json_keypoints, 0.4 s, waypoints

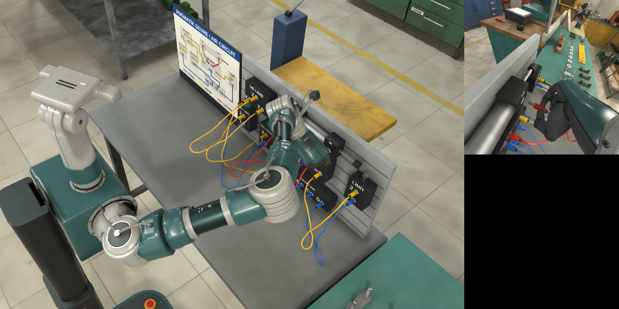R 664 -185 293, 35 8 -93, 2 -100 -8, 0, tips 19 35 106, 19 55 108, 7 45 62, -10 43 55, -22 42 50. Base. Camera -71 -716 1277, 41 53 -74, 79 -61 0
{"arm": {"points": [621.4, -194.4, 404.8, 663.7, -174.8, 293.8, 664.0, -195.0, 292.2], "thumb": [18.6, 35.0, 106.0], "index": [18.8, 55.4, 107.9], "middle": [6.7, 45.3, 61.6], "ring": [-10.0, 43.3, 55.3], "little": [-21.9, 41.8, 50.5]}, "base": [0.0, 0.0, 0.000]}

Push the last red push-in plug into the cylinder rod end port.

{"arm": {"points": [644.0, -191.9, 407.6, 678.8, -172.8, 294.0, 679.1, -192.7, 292.5], "thumb": [19.6, 43.5, 102.0], "index": [20.6, 46.3, 102.0], "middle": [6.7, 45.3, 61.5], "ring": [-10.2, 43.5, 55.0], "little": [-21.4, 41.4, 50.4]}, "base": [0.0, 0.1, 0.000]}
